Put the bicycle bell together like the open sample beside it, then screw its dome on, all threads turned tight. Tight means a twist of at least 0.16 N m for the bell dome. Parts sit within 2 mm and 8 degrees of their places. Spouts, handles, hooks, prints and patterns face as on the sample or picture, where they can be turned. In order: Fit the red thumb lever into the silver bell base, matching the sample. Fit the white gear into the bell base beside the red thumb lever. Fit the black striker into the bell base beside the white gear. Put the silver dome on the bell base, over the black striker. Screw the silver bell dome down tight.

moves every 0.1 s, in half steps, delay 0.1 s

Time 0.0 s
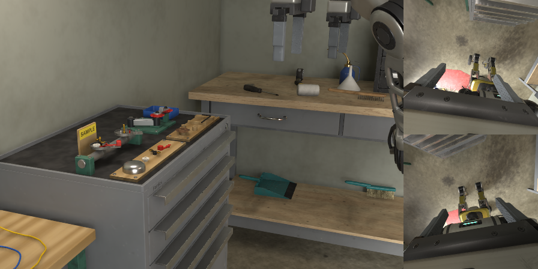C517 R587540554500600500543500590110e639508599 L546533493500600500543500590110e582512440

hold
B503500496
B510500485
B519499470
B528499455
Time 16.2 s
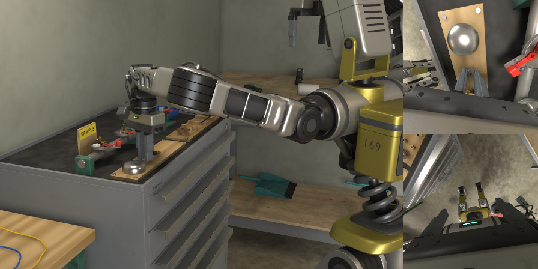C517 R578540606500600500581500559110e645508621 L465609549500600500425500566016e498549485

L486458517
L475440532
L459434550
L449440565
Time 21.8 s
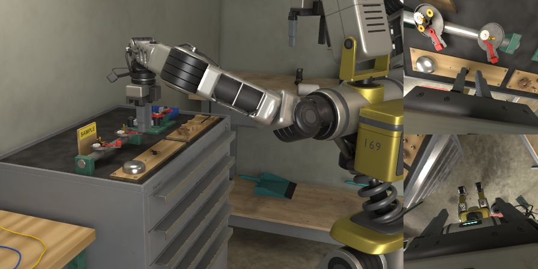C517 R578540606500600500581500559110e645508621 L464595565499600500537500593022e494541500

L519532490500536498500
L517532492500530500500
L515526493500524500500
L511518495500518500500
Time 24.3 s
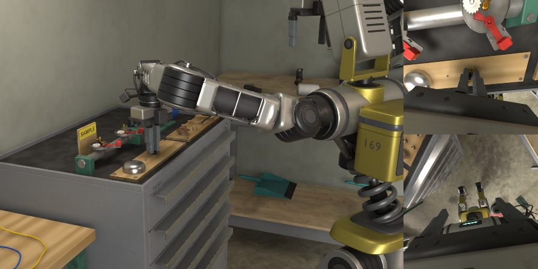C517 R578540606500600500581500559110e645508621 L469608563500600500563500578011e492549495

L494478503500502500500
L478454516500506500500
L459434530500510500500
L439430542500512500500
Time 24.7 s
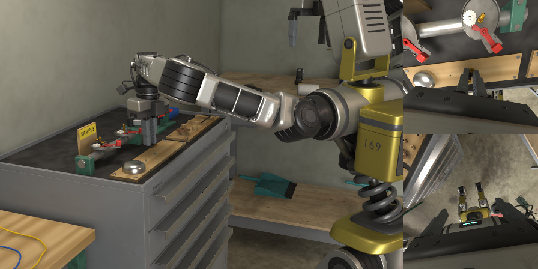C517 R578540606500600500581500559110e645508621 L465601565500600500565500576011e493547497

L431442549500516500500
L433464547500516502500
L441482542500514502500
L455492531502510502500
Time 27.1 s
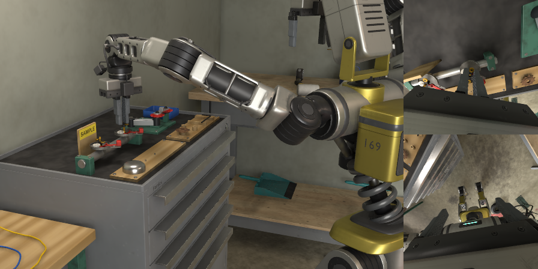C517 R578540606500600500581500559110e645508621 L446594579500600500576500565011e491540523

L500512500
L500512500
L500508500
L500506500
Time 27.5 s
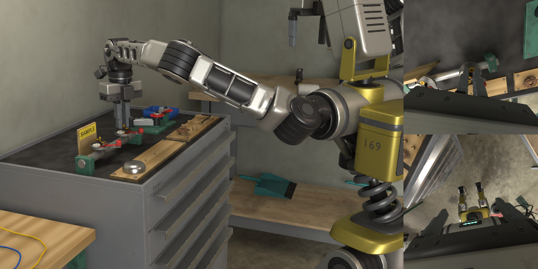C517 R578540606500600500581500559110e645508621 L446597579500600500576500565011e490541523

hold
hold
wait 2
L500502500500500500510
L500502500500500500508
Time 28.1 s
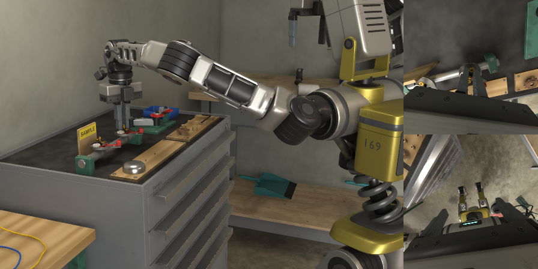C517 R578540606500600500581500559110e645508621 L446597579500600500576500565011e490541523

hold
hold
L500494500
L500484500
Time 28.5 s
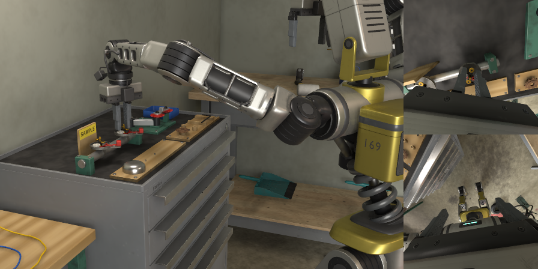C517 R578540606500600500581500559110e645508621 L446597579500600500576500565019e490541523

L500472500
L500464500
L502466498500498500500
L505480490500496500500
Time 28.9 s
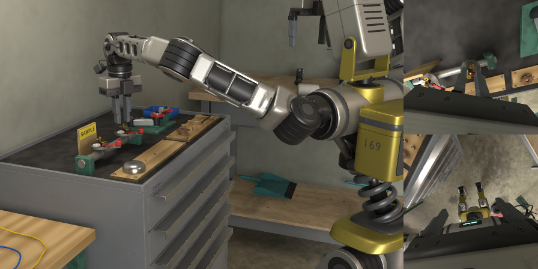C517 R578540606500600500581500559110e645508621 L446591579500600500576500565019e491540523

L513492471500488500540
L524498446500476500540
L534500427500468500540
L537500417500462498540
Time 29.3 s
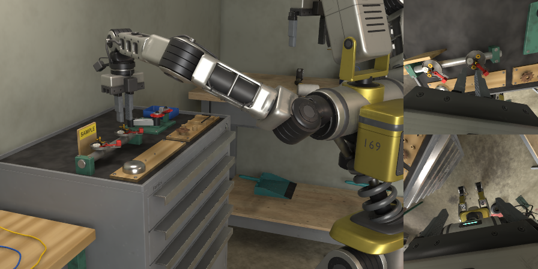C517 R578540606500600500581500559110e645508621 L449589571500600500567500574019e492539516

L535500411498460498540
L532500409498460500517
L528502408500462500500
L521504410500462498500
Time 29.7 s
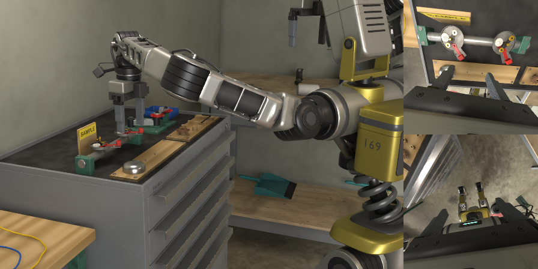C517 R578540606500600500581500559110e645508621 L456589552499600500543500590072e495544495

L516506427498470498500
L509508457498482500500
L504508478498492500500
L501506486498494498500
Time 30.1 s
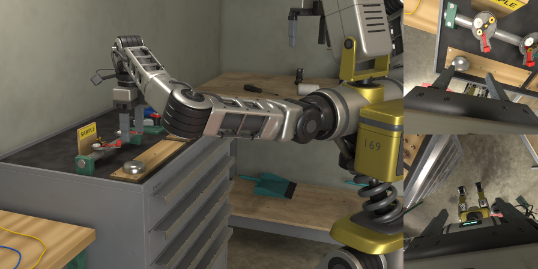C517 R578540606500600500581500559110e645508621 L459591540499600501526499597072e496560482

L501506486498494498500
L501508486498494500500
L501508488
L501506488500496500500e503516492
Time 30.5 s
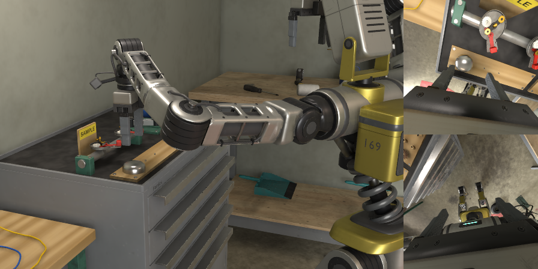C517 R578540606500600500581500559110e645508621 L460592537500600500522500598072e495565482

L501506488500494500500e505504490
L503508486500494500500e510494485
L504524484500494500500
L502538482500494500500
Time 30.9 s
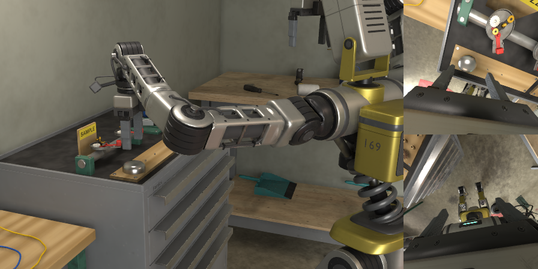C517 R578540606500600500581500559110e645508621 L460594535500600500519500598072e496567480

L501538486500494500500
L500530496
L500518500
L500508500
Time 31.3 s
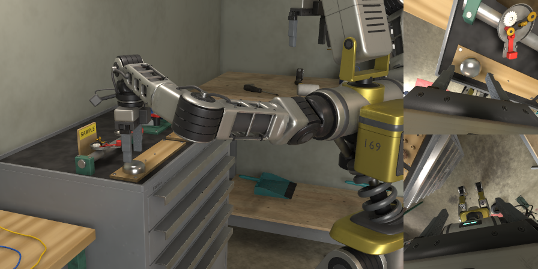C517 R578540606500600500581500559110e645508621 L460601532500600500515500599072e501560475

L500502500
hold
hold
L500504500
L500510500
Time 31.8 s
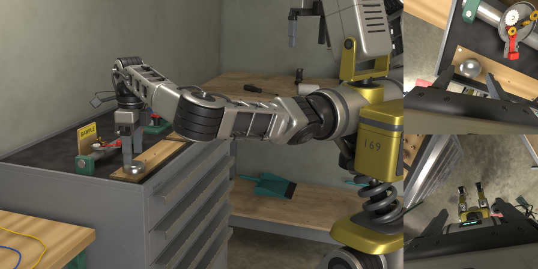C517 R578540606500600500581500559110e645508621 L460602532500600500515500599072e502559475

L502518500
L502524500
L500526500
L500522500
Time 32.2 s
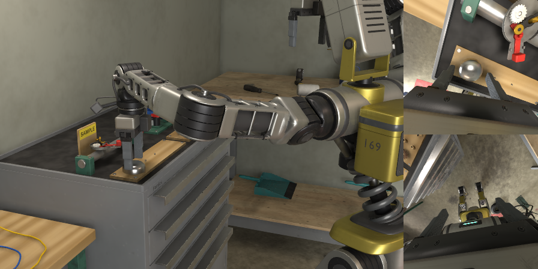C517 R578540606500600500581500559110e645508621 L460606532500600500515500599072e502559474

L500514498
L500508500500500500460
L500504500500500500460
L500502500500500500460
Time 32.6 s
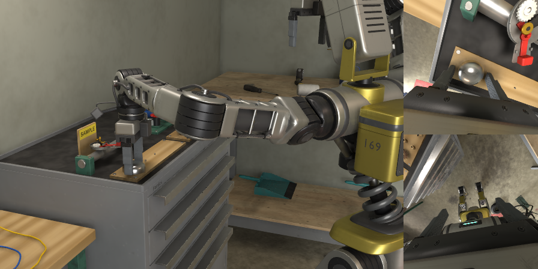C517 R578540606500600500581500559110e645508621 L460609532500600500515500599057e502559474

L500500500500500500490
L500500500500500500490
L500500500500500500490
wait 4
Le504482502
Le505466507
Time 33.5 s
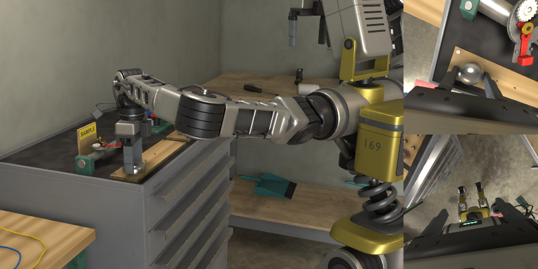C517 R578540606500600500581500559110e645508621 L460609532500600500515500599057e503559474

Le507462507
Le507462509
Le507466509
L500492500
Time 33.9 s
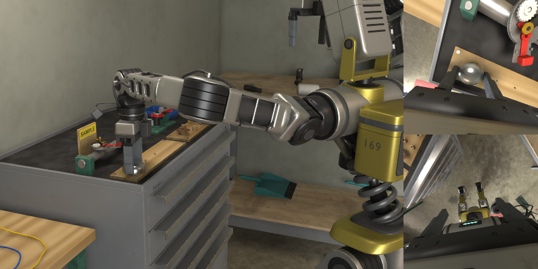C517 R578540606500600500581500559110e645508621 L460609532500600500515500599057e504551475

L499480506500498500500
L494460519500490500500
L489444533500484500500e479494528
L483440550500478500500e475478546
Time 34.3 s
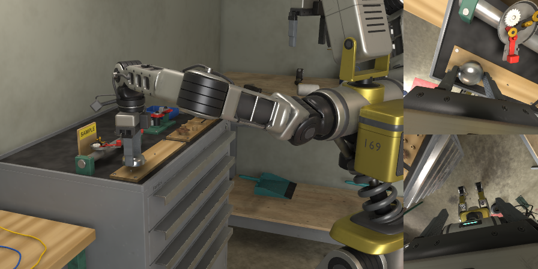C517 R578540606500600500581500559110e645508621 L460603535500600500511500599057e504549477

L479444562500472500500e478458562
L478458574500468500500e478452574
L475470584500466500500e481452585
L473486586500464500500
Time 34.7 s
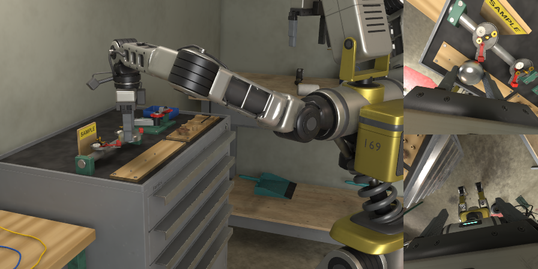C517 R578540606500600500581500559110e645508621 L455592549500600499490501599057e499541489

L473496586502464502500
L476500580502466502500
L476500572502468500500
L479500562502472500500
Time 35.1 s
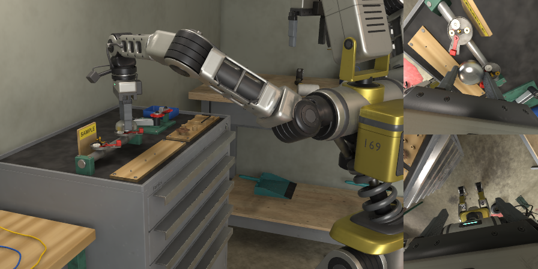C517 R578540606500600500581500559110e645508621 L450591567500600500465501593057e496534509

L483500552500478500500
L488500539500484502500e492508539
L493500525500488502500e492512521
L495500512
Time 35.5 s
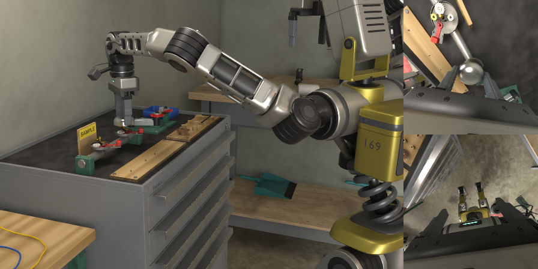C517 R578540606500600500581500559110e645507621 L447591577500600500451500587057e494534522

L497500506500496500500
hold
hold
hold
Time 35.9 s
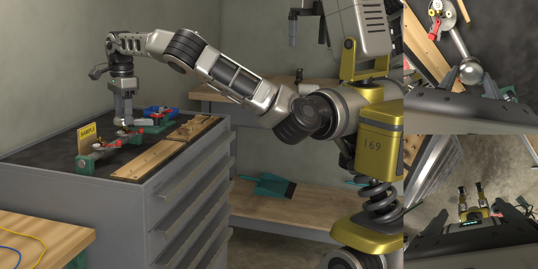C517 R578540606500600500581500559110e645508621 L447591578500600500448500586057e494535524

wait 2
L498504500
L498510500
L500516500
L500520500
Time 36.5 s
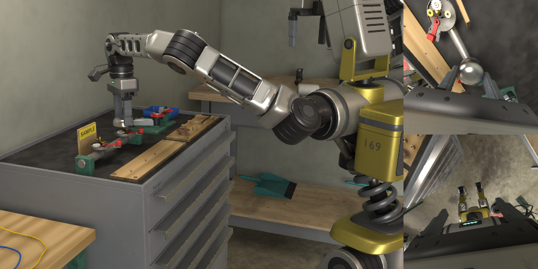C517 R578540606500600500581500559110e645508621 L446593578500600500448500586057e494535524

L500518500
L500512500
L500506500502500500500
L500502500
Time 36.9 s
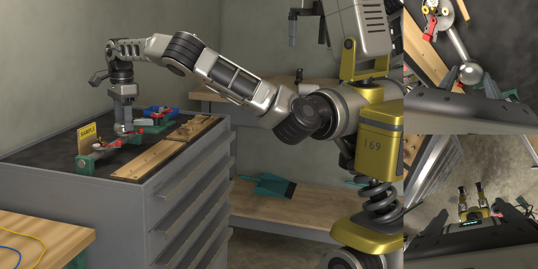C517 R578540606500600500581500559110e645508621 L447596578500600500448500586057e493537523

hold
hold
L500502500502514500500
L500502500502532500500
L500502500502566500500
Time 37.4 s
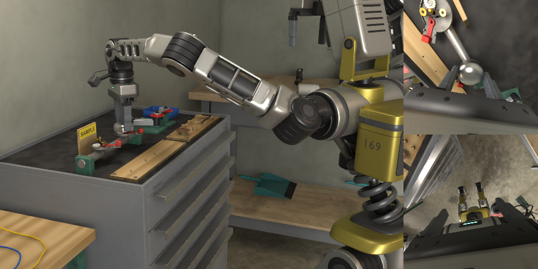C517 R578540606500600500581500559110e645508621 L447596578500600500454500589057e493537523

L500502500502594500500
L500502500502608500500
L500502500502612500500
L500502500502612500500
